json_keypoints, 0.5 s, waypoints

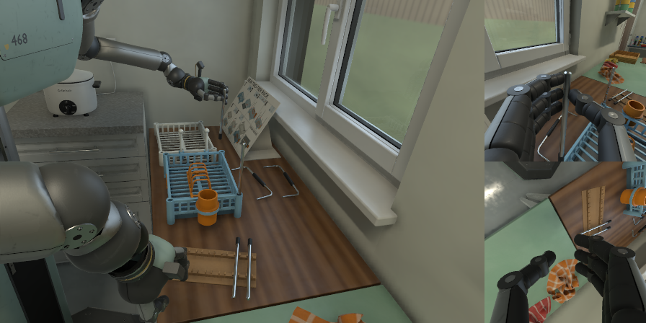R 421 -212 237, 10 46 -88, 1 89 46, 25, tips 0 -23 145, 23 21 146, 0 20 146, -23 21 146. L 376 552 322, 88 -47 -9, -47 -88 -7, 4, tips 0 13 145, 23 -10 146, 0 -9 147, -23 -9 147. Base. Camera 558 -560 689, -7 87 -49, 99 12 8
{"right": {"points": [408.1, -267.4, 343.1, 420.3, -232.0, 226.9, 420.7, -192.1, 247.9], "thumb": [0.0, -22.5, 145.2], "index": [23.0, 21.0, 146.3], "middle": [0.0, 20.3, 146.3], "ring": [-23.0, 20.7, 146.4]}, "left": {"points": [269.9, 608.4, 332.5, 369.8, 541.8, 320.7, 381.3, 563.2, 322.5], "thumb": [0.0, 12.7, 144.6], "index": [23.0, -9.8, 146.4], "middle": [0.0, -9.4, 146.7], "ring": [-23.0, -9.2, 146.9]}, "base": [0.0, 0.0, 0.000]}

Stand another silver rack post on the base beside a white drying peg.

{"right": {"points": [408.2, -268.3, 342.8, 420.5, -233.2, 226.4, 420.8, -192.5, 247.8], "thumb": [0.0, -23.7, 145.3], "index": [23.0, 21.4, 146.3], "middle": [0.0, 20.6, 146.4], "ring": [-23.0, 21.0, 146.5]}, "left": {"points": [261.0, 626.1, 277.9, 367.1, 569.1, 278.7, 375.0, 587.5, 278.8], "thumb": [0.0, -1.0, 138.4], "index": [23.0, -3.4, 143.8], "middle": [0.0, -0.7, 142.8], "ring": [-23.0, -1.6, 143.7]}, "base": [-0.5, 0.6, 0.000]}
